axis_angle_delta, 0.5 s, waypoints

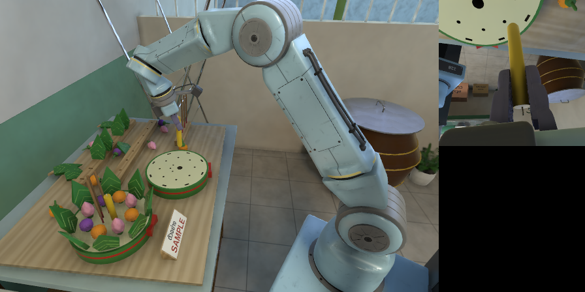R 587 -18 180, -19 -26 -95, 80 -59 0, 14. Base. Camera 121 448 547, 47 -68 -56, -82 -57 1

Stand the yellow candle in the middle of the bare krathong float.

position: -2.6 4.0 -4.1; rotation: -0.08 0.08 -0.99 11.6; gripper: 0.0
base: 0.0 0.0 0.0
